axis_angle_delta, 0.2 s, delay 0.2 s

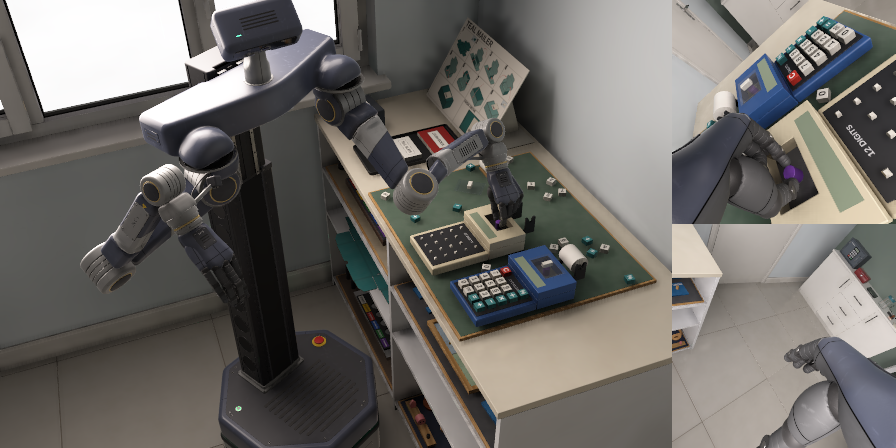R 276 -364 320, 1 0 -100, 100 1 1, 96, tips 15 -12 123, 21 106 124, 4 106 125, -13 107 122, -28 104 102. L 437 419 72, 1 0 -100, -88 48 0, 6, tips 15 -33 123, 15 -63 126, 7 -45 63, -10 -43 56, -22 -42 51. Base. Camera 1314 -1035 1406, -56 55 -62, 73 68 -7

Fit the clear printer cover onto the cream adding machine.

right position: 0.0 0.0 -0.1
left position: 0.0 0.0 1.5; rotation: 0.04 1.00 -0.08 0.2; gripper: 0.9; thumb: 0.0 0.3 0.1; index: 0.0 -0.2 -0.1; middle: 0.0 0.1 0.5; ring: 0.0 0.2 0.4; little: 0.0 0.1 0.3
base: 0.0 0.0 0.0
